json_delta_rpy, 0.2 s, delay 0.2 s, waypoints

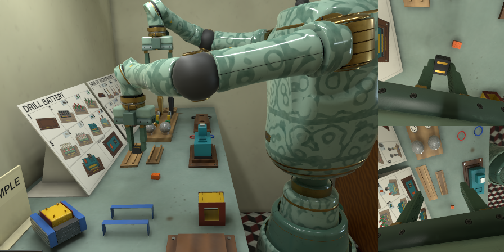R 520 -219 1110, 0 0 -100, -100 1 0, 73. L 554 89 916, 0 0 -100, -99 17 0, 26. Base. Camera 366 833 1198, 4 -96 -29, -100 -4 -3

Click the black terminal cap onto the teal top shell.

{"right": {"position": {"x": -0.5, "y": 0.0, "z": 0.0}, "rotation": {"roll": 0.1, "pitch": 0.3, "yaw": -0.2}}, "left": {"position": {"x": -65.5, "y": -73.7, "z": 12.6}, "rotation": {"roll": -0.2, "pitch": 0.1, "yaw": 2.9}, "grip": 0.00}, "base": {"forward": -0.1, "left": 0.5, "turn_left": 0.0}}
